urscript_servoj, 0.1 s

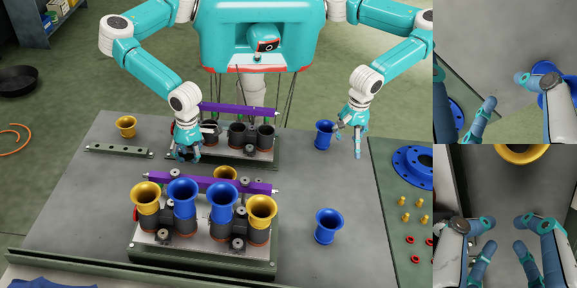R joints 86 55 -88 90 -84 74 -74, 511 -246 103, 1 0 -100, 57 -82 0, 34, tips 0 -24 123, 23 0 123, 0 24 123, -23 0 123. L joints 82 62 -84 106 -87 77 -30, 450 251 111, -1 0 -100, 0 -100 0, 34, tips 0 24 123, 96 0 109, 0 -23 123, -96 0 109. Torso joints 433. Base. Camera 1316 -193 916, -72 3 -69, 3 100 0
servoj([1.4926, 0.9644, -1.5416, 1.5757, -1.4724, 1.2892, -1.2868]) # right
rq_move(186) # right
set_thumb([0.000, -0.024, 0.123]) # right
set_index([0.023, 0.000, 0.123]) # right
set_middle([0.000, 0.024, 0.123]) # right
set_ring([-0.023, 0.000, 0.123]) # right
servoj([1.4311, 1.0899, -1.4580, 1.8487, -1.5268, 1.3427, -0.5301]) # left
rq_move(187) # left
set_thumb([0.000, 0.024, 0.123]) # left
set_index([0.096, 0.000, 0.109]) # left
set_middle([0.000, -0.023, 0.123]) # left
set_ring([-0.096, 0.000, 0.109]) # left
set_torso([0.433])
set_base([0.000, 0.000, 0.0000])

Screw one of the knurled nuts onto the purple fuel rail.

servoj([1.4342, 0.9025, -1.5464, 1.3865, -1.4815, 1.2542, -1.4246]) # right
rq_move(185) # right
set_index([0.024, 0.000, 0.123]) # right
set_ring([-0.024, 0.000, 0.123]) # right
rq_move(186) # left
set_ring([-0.095, 0.000, 0.109]) # left
set_base([0.000, 0.000, -0.0003])
